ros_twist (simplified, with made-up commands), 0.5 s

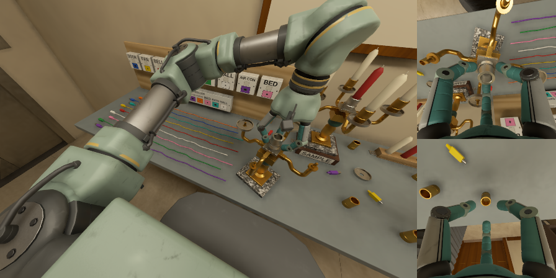R 409 -460 92, 1 0 -100, -59 -81 0, 45, tips 0 -31 146, 26 15 147, -27 15 147. L 416 -23 215, 0 0 -100, -39 92 0, 41, tips 0 28 147, 25 -14 146, -24 -14 147. Base. Camera 97 32 498, 61 30 -73, 44 -90 0

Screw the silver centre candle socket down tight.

right_twist: {linear: {x: 0.000, y: 0.000, z: 0.000}, angular: {x: 0.00, y: 0.00, z: 0.00}}
right_gripper: {position: 0.045}
right_thumb: {thumb_x: 0.000, thumb_y: 0.000, thumb_z: 0.000}
right_index: {index_x: 0.000, index_y: 0.000, index_z: 0.000}
right_middle: {middle_x: 0.000, middle_y: 0.000, middle_z: 0.000}
left_twist: {linear: {x: 0.000, y: 0.000, z: 0.000}, angular: {x: 0.00, y: 0.00, z: 0.00}}
left_gripper: {position: 0.010}
left_thumb: {thumb_x: 0.000, thumb_y: -0.022, thumb_z: 0.000}
left_index: {index_x: -0.015, index_y: 0.008, index_z: 0.000}
left_middle: {middle_x: 0.015, middle_y: 0.007, middle_z: -0.001}
cmd_vel: {linear: {x: 0.000, y: 0.000}, angular: {z: 0.000}}
